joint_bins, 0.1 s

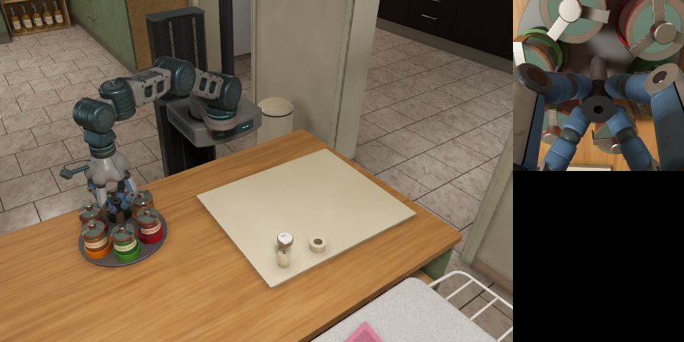R joints 12 51 51 44 1 85 160, 455 -494 118, 0 0 -100, -73 69 0, 24, tips 0 -22 157, 21 0 157, 0 22 157, -22 0 156. Torso joints 581. Base. Camera 1382 -676 847, -67 46 -58, 56 83 0

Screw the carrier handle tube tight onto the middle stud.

129 127 128 129 126 128 119 46 128 126 128 130 128 128 128 130 128 126 128 128 128 128 128 128
